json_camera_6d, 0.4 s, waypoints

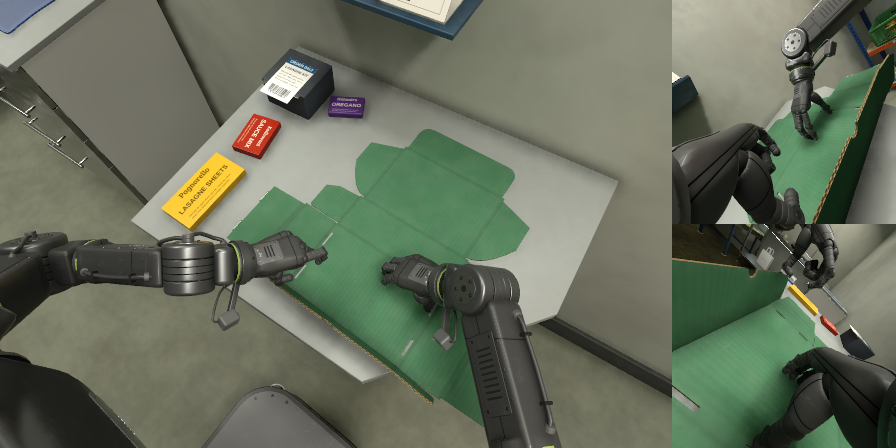R 127 123 758, 7 43 90, -79 -53 31, 76, tips 13 -5 104, 18 83 105, 4 83 105, -10 83 102, -23 83 88. L -50 79 711, 35 33 88, -85 50 15, 28, tips 12 -12 90, 13 -68 91, 5 -37 63, -8 -34 56, -18 -33 50. Base. Camera 751, -8 -46 -89
{"right": {"position": [0.127, 0.123, 0.758], "rotation": [-0.607, 0.734, -0.304, -0.792, -0.526, 0.310], "gripper": 0.076, "thumb": [0.013, -0.005, 0.104], "index": [0.018, 0.083, 0.105], "middle": [0.004, 0.083, 0.105], "ring": [-0.010, 0.083, 0.102], "little": [-0.023, 0.083, 0.088]}, "left": {"position": [-0.050, 0.079, 0.711], "rotation": [0.391, 0.799, -0.456, -0.853, 0.501, 0.148], "gripper": 0.028, "thumb": [0.012, -0.012, 0.090], "index": [0.013, -0.068, 0.091], "middle": [0.005, -0.037, 0.063], "ring": [-0.008, -0.034, 0.056], "little": [-0.018, -0.033, 0.050]}, "base": [0.000, 0.000, 0.000]}

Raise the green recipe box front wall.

{"right": {"position": [0.127, 0.131, 0.771], "rotation": [-0.608, 0.728, -0.316, -0.790, -0.515, 0.334], "gripper": 0.061, "thumb": [0.015, 0.005, 0.106], "index": [0.018, 0.083, 0.106], "middle": [0.001, 0.084, 0.108], "ring": [-0.010, 0.083, 0.102], "little": [-0.023, 0.083, 0.089]}, "left": {"position": [-0.147, 0.073, 0.729], "rotation": [0.317, 0.829, -0.462, -0.827, 0.480, 0.294], "gripper": 0.030, "thumb": [0.013, -0.010, 0.090], "index": [0.013, -0.068, 0.092], "middle": [0.005, -0.037, 0.063], "ring": [-0.009, -0.034, 0.056], "little": [-0.018, -0.033, 0.051]}, "base": [0.000, 0.000, 0.000]}
